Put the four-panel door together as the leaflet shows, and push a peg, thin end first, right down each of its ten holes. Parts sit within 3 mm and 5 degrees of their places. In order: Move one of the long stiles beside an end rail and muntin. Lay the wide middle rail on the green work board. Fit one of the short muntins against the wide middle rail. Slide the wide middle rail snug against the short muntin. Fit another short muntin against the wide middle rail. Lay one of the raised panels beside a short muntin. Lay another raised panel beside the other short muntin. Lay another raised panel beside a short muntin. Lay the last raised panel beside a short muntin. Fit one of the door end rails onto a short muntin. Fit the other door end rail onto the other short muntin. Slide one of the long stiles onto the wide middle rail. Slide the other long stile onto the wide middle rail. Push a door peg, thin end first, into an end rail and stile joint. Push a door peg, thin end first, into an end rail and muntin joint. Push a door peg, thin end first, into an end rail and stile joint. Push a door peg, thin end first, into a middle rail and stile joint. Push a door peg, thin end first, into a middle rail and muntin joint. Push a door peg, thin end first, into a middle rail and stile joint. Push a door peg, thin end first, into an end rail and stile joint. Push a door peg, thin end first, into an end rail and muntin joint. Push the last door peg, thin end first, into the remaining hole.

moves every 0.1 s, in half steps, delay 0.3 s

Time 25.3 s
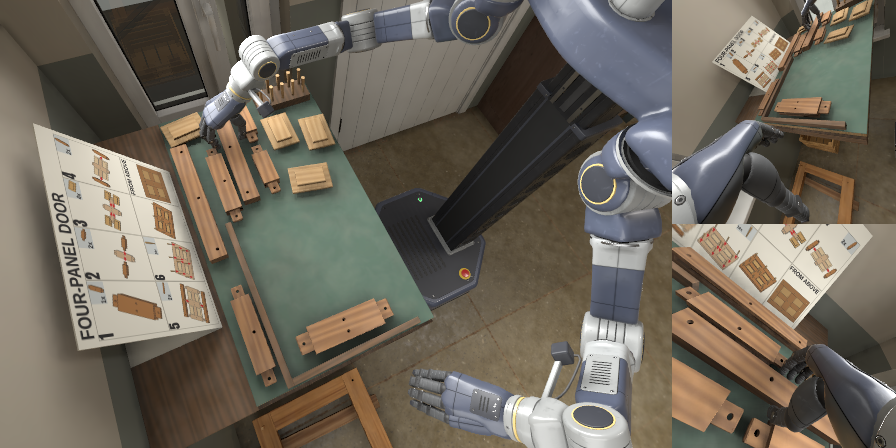C567 R451696389500600500409500458048t515515624i521578626m504579626r487579622l472580609e534659450 L566671244500600500594500465096t515512623i521394624m504394625r487393622l472396602e643663264

R502474499
hold
hold
hold
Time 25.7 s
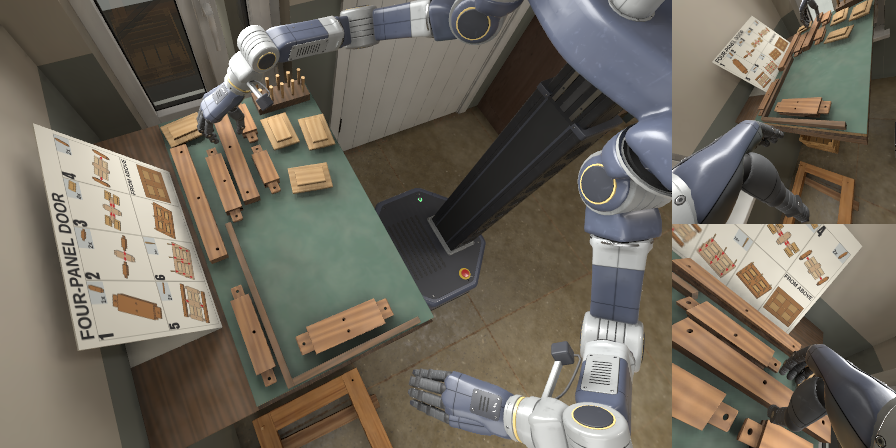C567 R451690390500600500409500459047t515516624i521578626m504579626r487579622l472580609e533657450 L566671244500600500594500465096t515512623i521394624m504394625r487393622l472396602e643663264

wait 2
Lr500502500
Li501500500m501500500r500520501l501508504
Li502500500r501552487l503537506
Li502500500m502500500r502562457l507561486
Lr502541447l506553460
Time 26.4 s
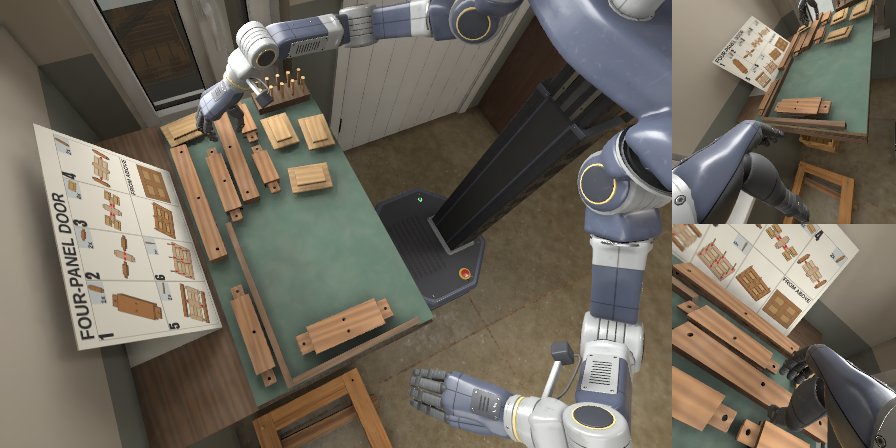C567 R451688389500600500409500458047t515516624i521578626m504579626r487579622l472580609e532656450 L566671244500600500594500465096t515512623i521394624m504394625r487394622l472396602e643663264

Ll504526456
Lr501501488l500503474
Lr500500498l500500492
L498500504500502500500t500496501i501507501m500504500r500500497l501499495
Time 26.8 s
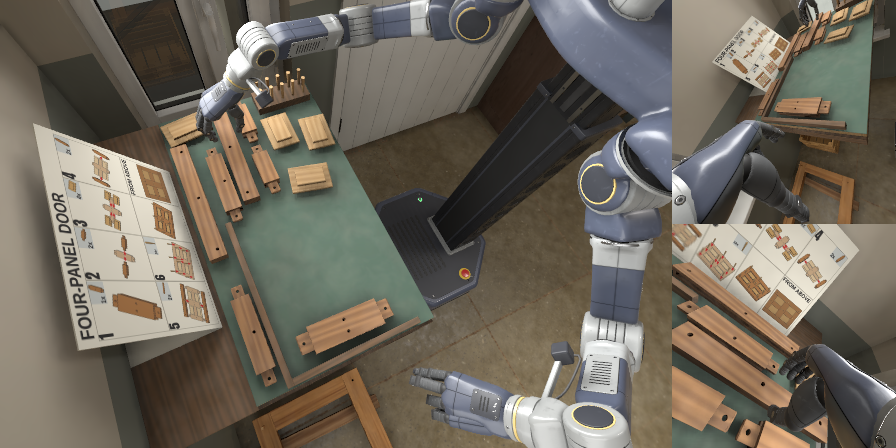C567 R451688389500600500409500458047t515516624i521578626m504579626r487579622l472580609e532656450 L566671244500600500594500465096t515512623i523394624m506394625r489459583l478457589e643663264

L482506517500512500500t500488501i500515501m500512500
L462514530500522500500i500514501m500512500
L441522545500532500500t500487500i500510500m500512500l500500499
L428528555500540500500t500495500m500505500
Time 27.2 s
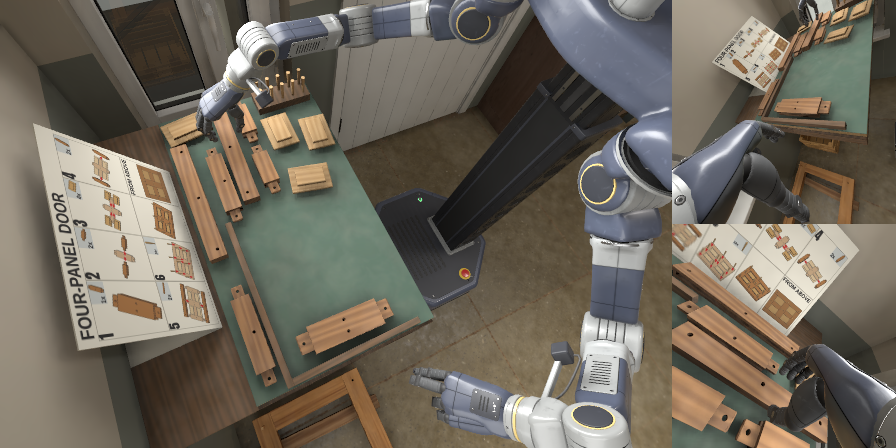C567 R451688389500600500409500458047t515516624i521578626m504579626r487579622l472580609e532656450 L566671244500600500594500465096t515511623i523397625m506395625r490460569l479461562e643663264

L424530558498542501500t500494500i500503500m500505500
L424530558498542501500t500495500i500501500m500501500
L425528557500542500500t500487500i500504500m500505500r500500498l500500498e430480489
L425528557501544502500t500497500i500501500m500502500r500500499l501500500e424476491
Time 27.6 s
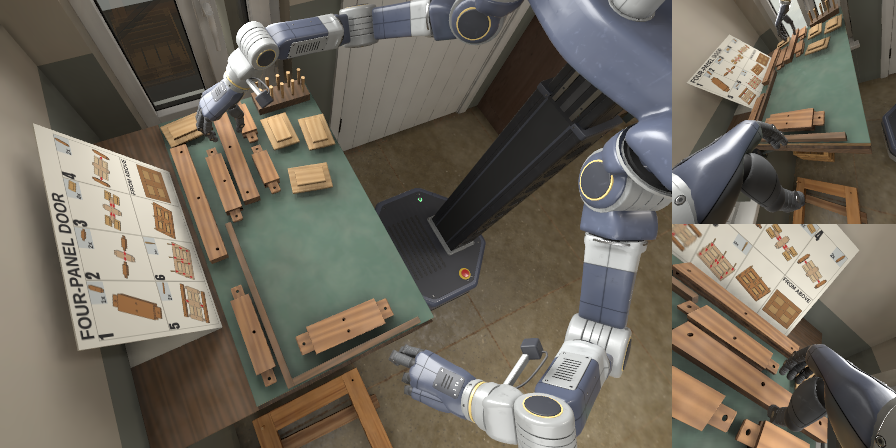C567 R451688389500600500409500458047t515516624i521578626m504579626r487579622l472580609e532656450 L554676253501600500583500444071t515497624i524412626m506409625r490460566l479461560e634662262

L425530557500542503500t500502500i500499500r500499500
L428530555500540503500i500498500r500500501l500500501
L448526541500530500500
L470524524500518500500
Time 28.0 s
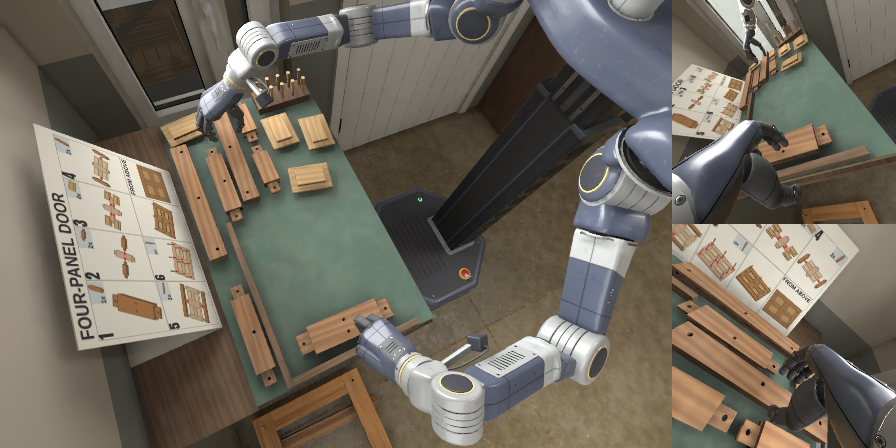C567 R451688389500600500409500458047t515516624i521578626m504579626r487579622l472580609e532657450 L536683266501600500559500419059t515488624i524415626m506413625r490460565l479461559e618658260

L487514510t500501500
L498504504500502503500
hold
hold
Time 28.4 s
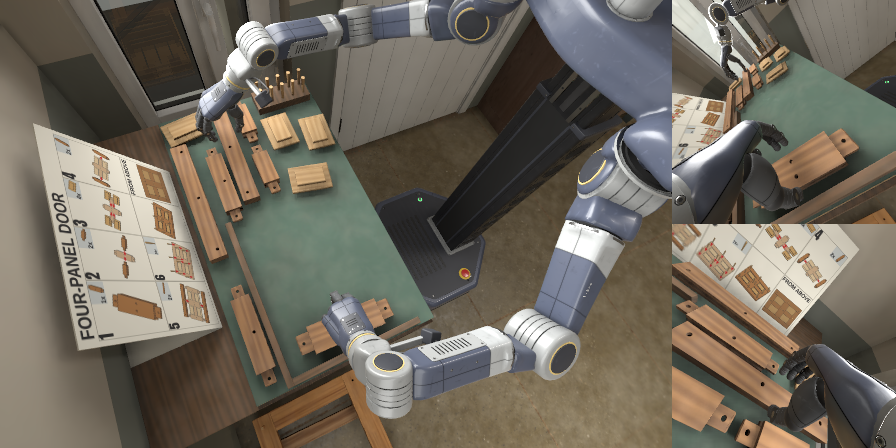C567 R450688390500600500409500458047t515516624i521578626m504579626r487579622l472580609e532657450 L525689275501600500540500408064t515492624i524413626m506413625r490460566l478461560e604655262

hold
hold
hold
L504498499
hold
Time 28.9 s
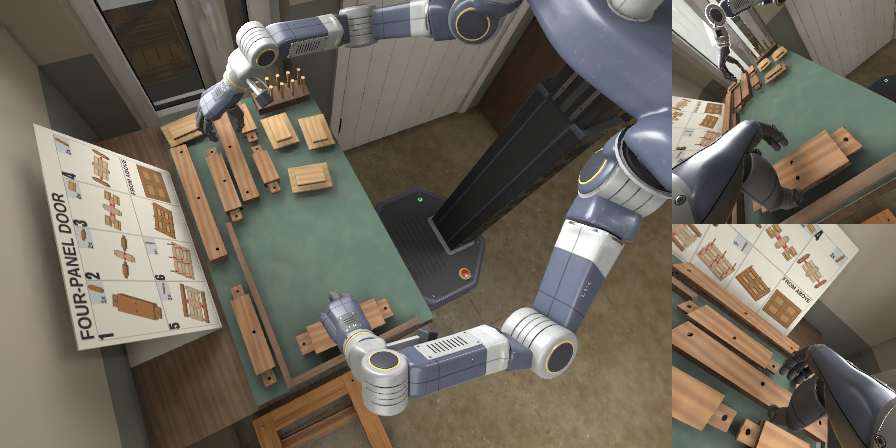C567 R451688389500600500409500458047t515516624i521578626m504579626r487579622l472580609e532657450 L523690275500600500538500408065t515493624i524413626m506413625r490460566l478461560e603656263

L503500498
L502500499
hold
hold
L501512502
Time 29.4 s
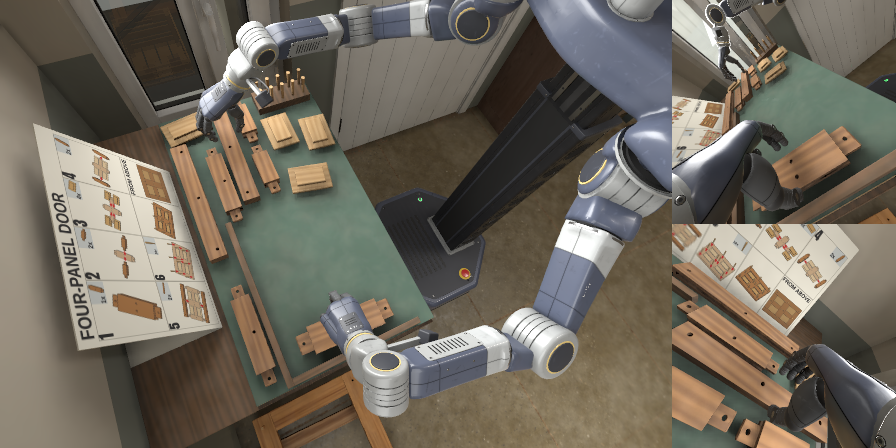C567 R451688389500600500409500458047t515516624i521578626m504579626r487579622l472580609e532657450 L524690275500600500538500408065t515493624i524413626m506413625r490460566l478461560e603656263

L498526501
L500522503
L501512504
L501510504
L502508503
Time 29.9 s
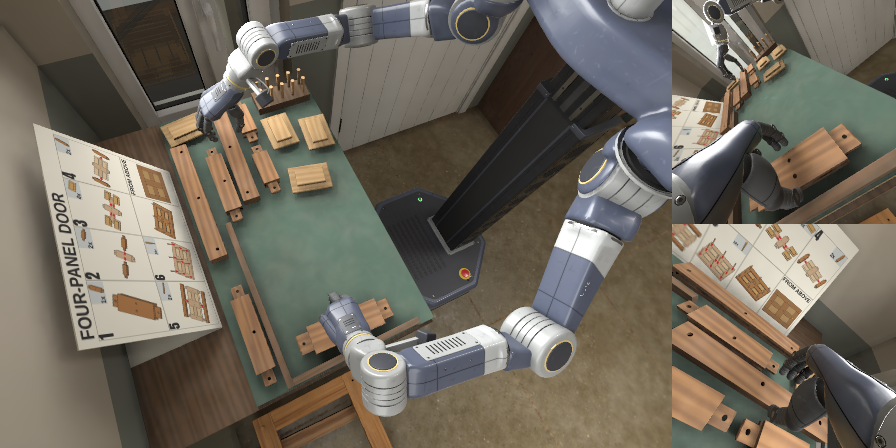C567 R451688389500600500409500458047t515516624i521578626m504579626r487579622l472580609e532657450 L523692275500600500538500408065t515493624i524413626m506413625r490460566l478461560e603657263

L501504502
hold
Lt500499500
hold
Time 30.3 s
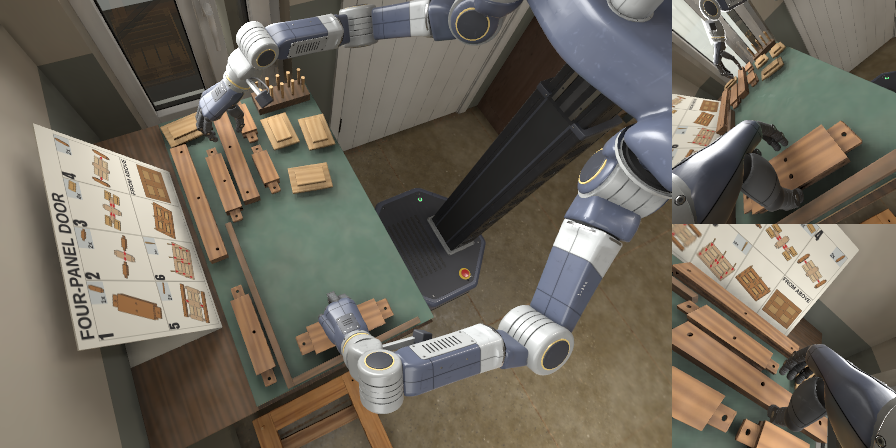C567 R451688389500600500409500458047t515516624i521578626m504579626r487579622l472580609e532657450 L523696276500600500538500408066t515494624i524413626m506413625r490460566l478461560e603658264

Li500503500m500504500
Li500504500m500505500
Li500504500m500505500
Li500504500m500505500
Li500505500m500505500
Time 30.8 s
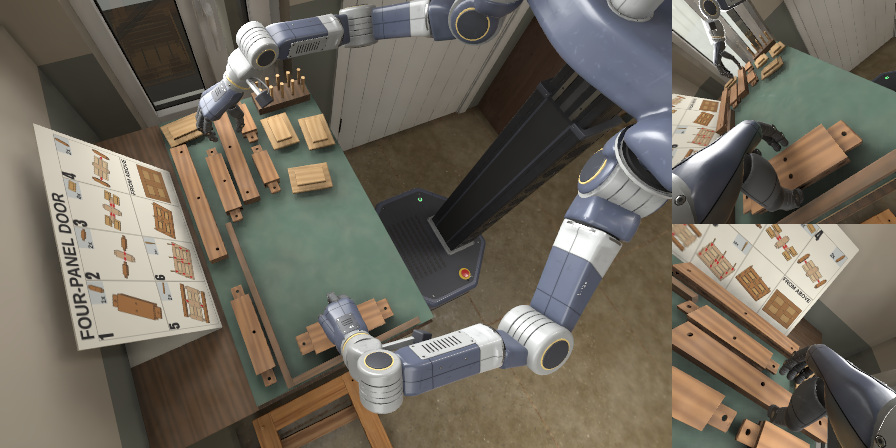C567 R451688389500600500409500458047t515516624i521578626m504579626r487579622l472580609e532657450 L523696276500600500538500408064t515494624i524415626m506415625r490460566l478461560e603658264

Li500505500m500505500
Li500505500m500505500
Li500505500m500505500
Li500505500m501500500
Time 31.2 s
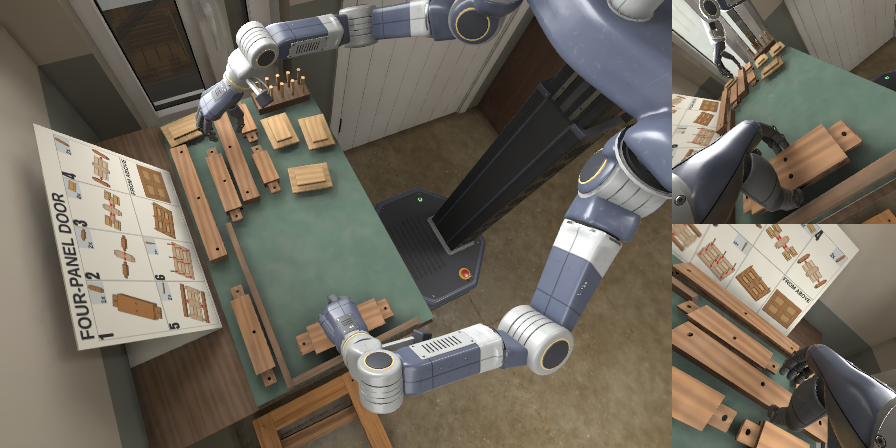C567 R451688389500600500409500458047t515516624i521578626m504579626r487579622l472580609e532657450 L523696276500600500538500408059t515494624i523419626m506420625r490460566l478461560e603658264

Lt500495500i500502499m500502499
Lt500487500i500503499m500504499r500499498l501500498
Lt501481499i499507499m500508498r500500497
L503496500t501480499i499508499m500509498r500500497l501500497
L502476503i499510499m500510498r500500497
L500456510r500500497l501500498e493480491
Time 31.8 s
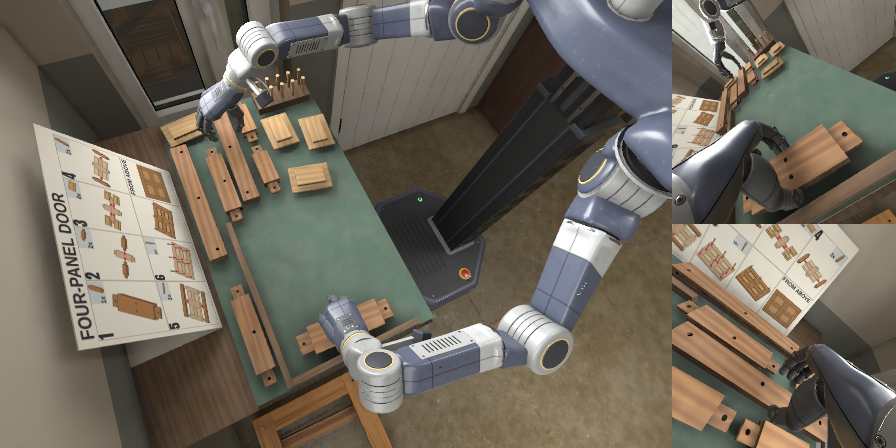C567 R451688389500600500409500458047t515516624i521578626m504579626r487579622l472580609e532657450 L523696276500600500538500408055t515494624i524424625m506424625r490460566l479461559e603658264

L493456539500500500500r500500497l500500498e486484496
L486466572502498499500t501481498r500500497l500500498e481498508
L481478595e477508516
L479490601500498500500r500499497l500499498e473510521
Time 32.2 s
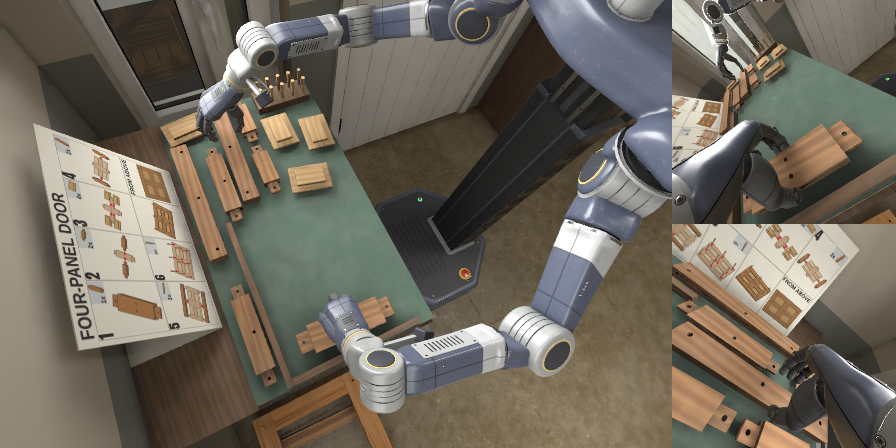C567 R451688389500600500409500458047t515516624i521578626m504579626r487579622l472580609e532656450 L523691277499600500538500408053t515492625i524425626m507424626r490460562l479461556e603656263

L478500604500498500500e472512525
L480508603500498500500e471512528
R503498500 L482520593500496500500r500499499l500499498e474514528
L484530579
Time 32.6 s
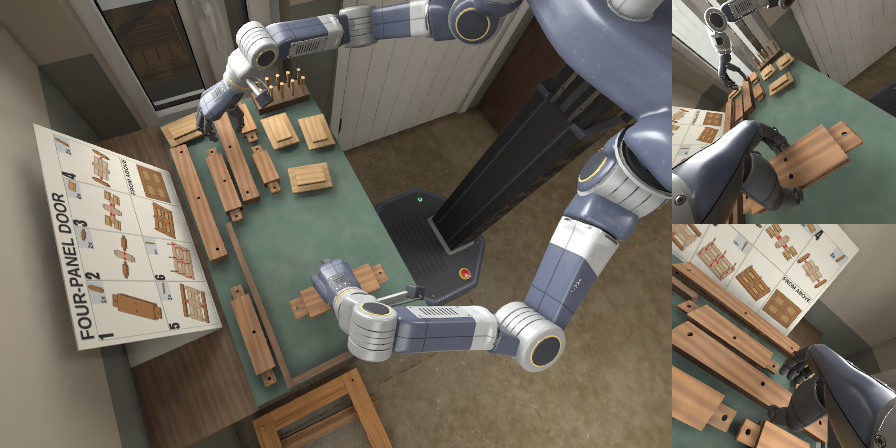C567 R451688390500600500409500458047t515516624i521578626m504579626r487579622l472580609e532657450 L518686295500600500539500408053t515492624i524425626m507425626r490460559l479460554e599657266

L492536547
L500532516r499499499
L503520500
hold
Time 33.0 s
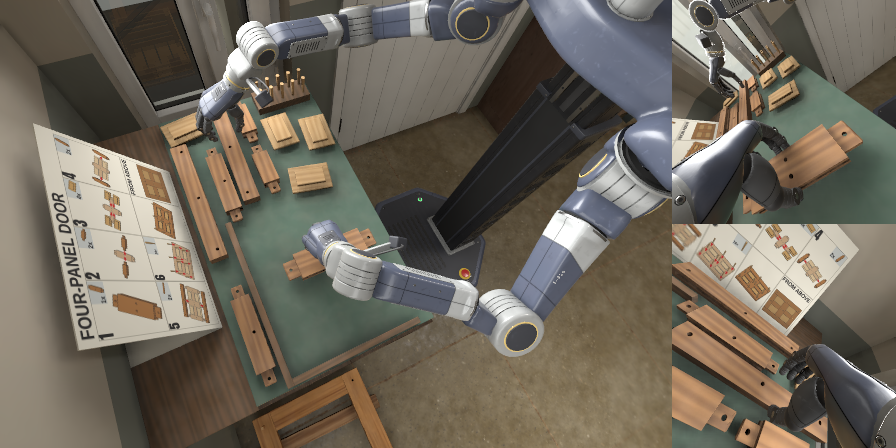C567 R451688390500600500409500458047t515516624i521578626m504579626r487579622l472580609e532657450 L514691316501600500541499409053t515492624i524425626m507425626r490459557l478459551e593660272

hold
hold
hold
L502500499t500490500i500505499m500505499
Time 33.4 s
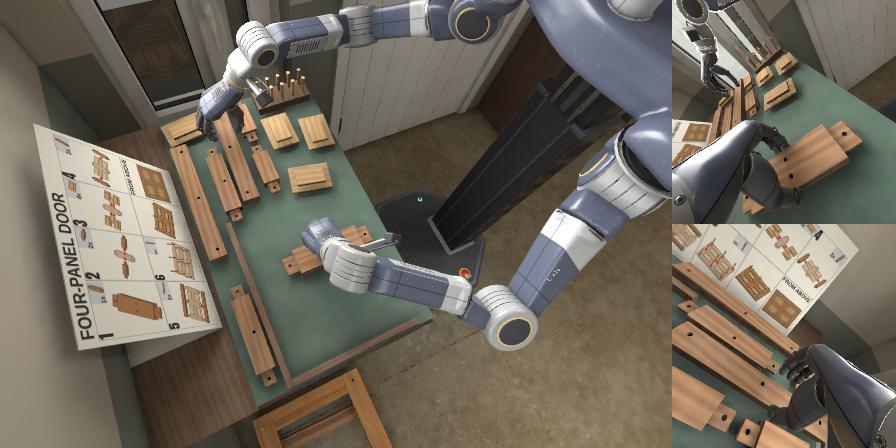C567 R451688390500600500409500458047t515516624i521578626m504579626r487579622l472580609e532657450 L514696318501600500541500409053t515492624i524425626m507424626r490458556l478459551e593662274

Lt499500500i500501500m500501500
Lt500502500i500498500m500498500
Lt500502500i500497500m500497500
Lt500503500i500496500m500496500
L503500500t500504500i500491500m500491500r500501502l500501501
Lt500501500r501503503l501503503
Lt500497500i500495500m500495500r500501506l501502505
L503488500t500495500r500500504
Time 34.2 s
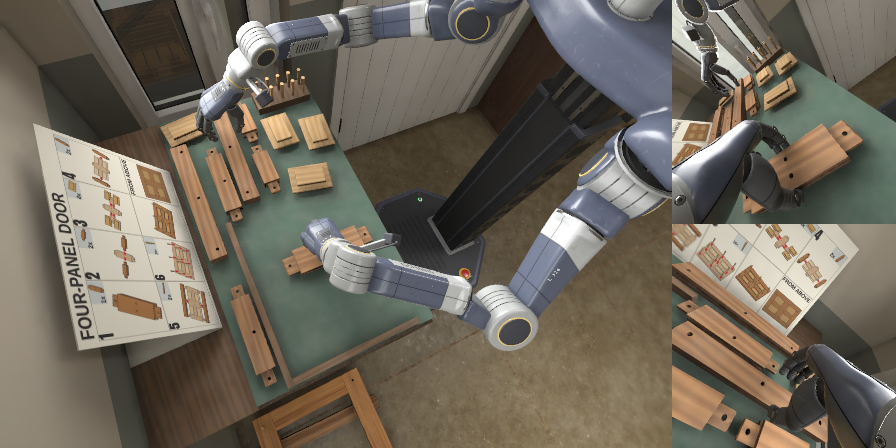C567 R451688390500600500409500458047t515516624i521578626m504579626r487579622l472580609e532657450 L513696318501600500541500409059t515495624i524421626m507421626r490458556l478459551e593662274

L503472500r500501503l500500502
L503464500r500500502l500500502
L502464499r500500502
L502474499r500500502
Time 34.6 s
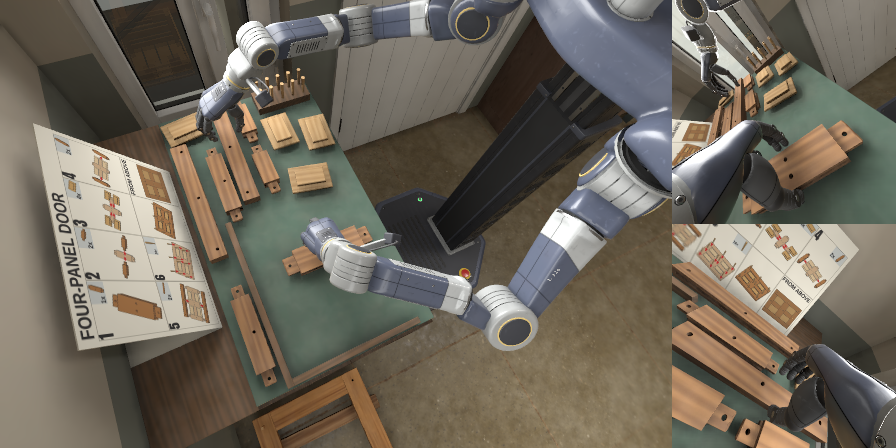C567 R451688390500600500409500458047t515516624i521578626m504579626r487579622l472580609e532657450 L514696318501600500541500409067t516496624i524414626m507414626r490460561l479461555e593662274

L503488500r500500502l501500502
Lr500500502
hold
Ll500500501
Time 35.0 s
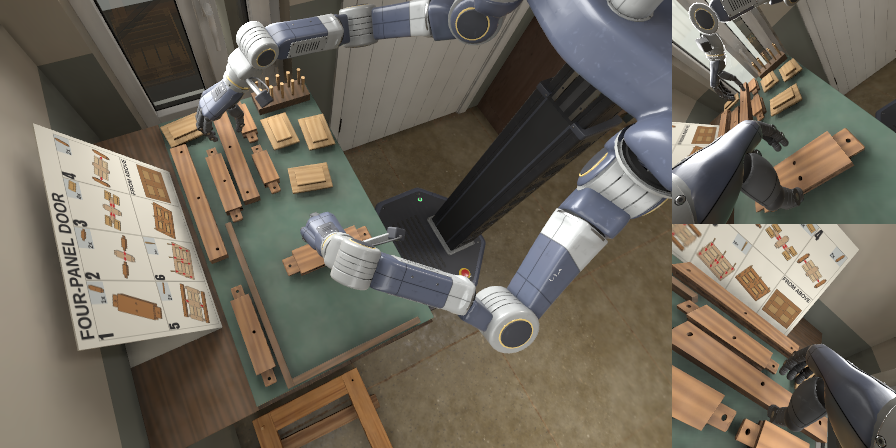C567 R451688390500600500409500458047t515516624i521578626m504579626r487579622l472580609e532657450 L514688318501600500541500409064t516493624i524414626m507414626r490460564l478461557e592660273

Rt500499500i500501500
Rt500493501i501508501m501504500r500494498l501499500
Rt500483501i501518501m501513501r501477487l503485498
Rt500477499i502521500m502522500r502465468l506466484
Rt500479497i502518497m502522499r502471454l506461463
Rm502515499r501485463l503476457
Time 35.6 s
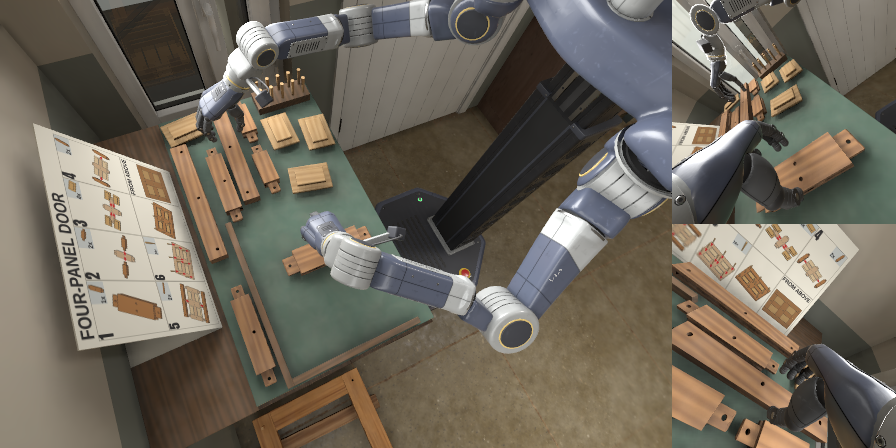C567 R451688390500600500409500458055t515512625i522583626m504581626r487574621l473579609e532657450 L514688318501600500541500409064t516493624i524414626m507414626r490460566l479461560e591660273

Rt500494499i501504499m501507499r501497481l501494472
Rl500502488
Rr501500498l500501496
Rr500500496l500500497
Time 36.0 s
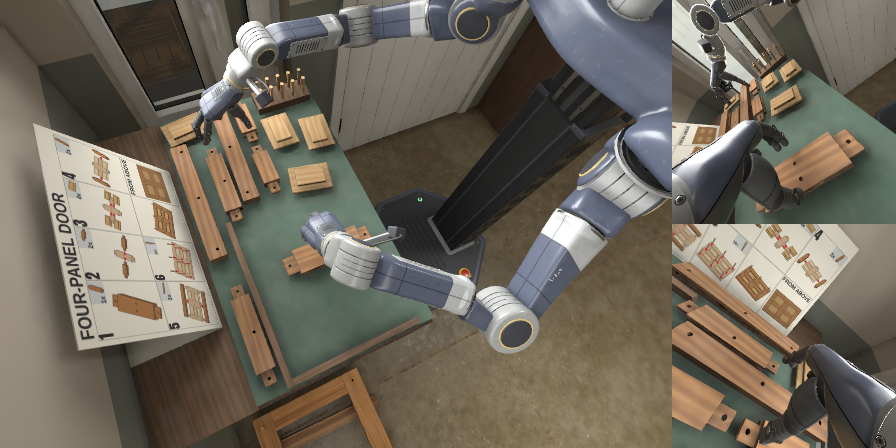C567 R451688390500600500409500458096t515489623i523601626m506605626r490540573l479538568e532657450 L514688318501600500541500409064t516493624i524414626m507414626r490460566l479461560e591660273

hold
hold
hold
hold
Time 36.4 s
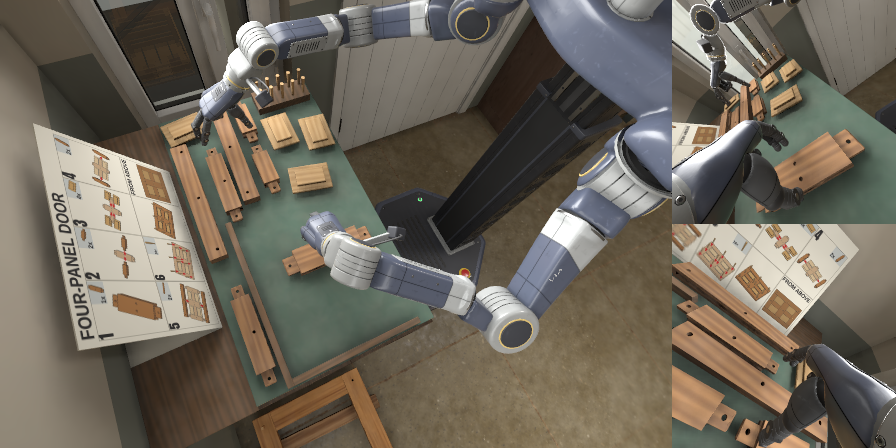C567 R451688390500600500409500458096t515488623i524605624m507606625r490540568l478539561e532657450 L514688318501600500541500409064t516493624i524414626m507414626r490460566l479461560e591660273

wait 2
R509496495500488500500t500502501i500498501m500497500 L518494478500494500500t499495500i500506500m499505500
R517494489500472500500 L535488454500486500500i500509500e541508478
R526490482500458500500m500498500 L549484436501480502500t500495500i500503500m500505500e560512473
R533488477500448500500 L559482423500478500500t500496500i500504500m500505500e570514475
R533490477500444500500 L562480417500476500500t500496500e571514480
